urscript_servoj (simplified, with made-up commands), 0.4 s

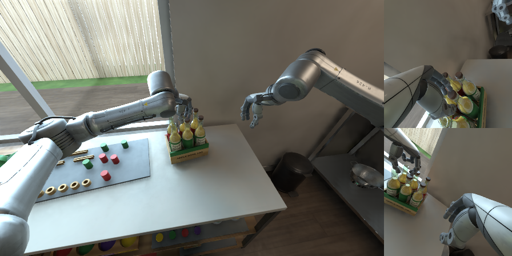R joints 60 66 -37 110 -114 82 -138, 604 -220 1132, 0 1 -100, 98 18 0, 35, tips 14 25 134, 26 76 136, 7 77 135, -11 44 71. L joints 66 41 -57 109 49 -76 52, 687 40 1084, 4 -2 -100, -90 44 -4, 32, tips 15 -27 135, 26 -74 136, 6 -75 136, -11 -44 71. Torso joints 780. Base. Camera 141 0 1488, 76 1 -65, 1 -100 0
right: servoj([1.0430, 1.1505, -0.6448, 1.9264, -1.9853, 1.4291, -2.4130])
right: rq_move(169)
right: set_thumb([0.014, 0.025, 0.134])
right: set_index([0.026, 0.076, 0.136])
right: set_middle([0.007, 0.077, 0.135])
right: set_ring([-0.011, 0.044, 0.071])
left: servoj([1.1536, 0.7133, -0.9890, 1.9097, 0.8474, -1.3235, 0.9048])
left: rq_move(177)
left: set_thumb([0.015, -0.027, 0.135])
left: set_index([0.026, -0.074, 0.136])
left: set_middle([0.006, -0.075, 0.136])
left: set_ring([-0.011, -0.044, 0.071])
set_torso([0.780])
set_base([0.000, 0.000, 0.0000])

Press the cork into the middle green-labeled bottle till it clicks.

right: servoj([1.0443, 1.1458, -0.6478, 1.9174, -1.9872, 1.4280, -2.4179])
left: servoj([1.1224, 0.6981, -1.0106, 1.8850, 0.8176, -1.2979, 0.8948])
left: rq_move(178)
left: set_middle([0.006, -0.074, 0.136])
set_base([0.000, 0.000, -0.0001])
